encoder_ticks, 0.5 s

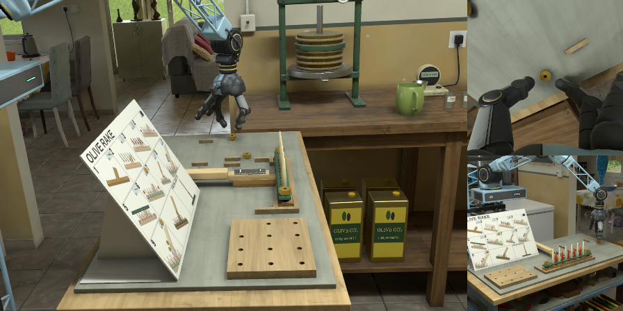R joints -18 63 27 79 -34 46 -90, 716 443 77, 0 0 -100, -83 56 0, 39, tips 0 -32 176, 30 125 157, 0 30 178, -30 124 157. Torso joints 676. Base. Camera 835 -1228 565, -6 94 -34, 100 5 -5
1845,2767,2354,2943,1661,2575,1020,39,0,-32,176,30,125,157,0,30,178,-30,124,157,676,0,0,2048

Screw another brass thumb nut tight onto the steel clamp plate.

1834,2799,2345,2922,1655,2559,1024,39,0,-32,175,30,125,157,0,30,178,-30,125,157,676,0,0,2048
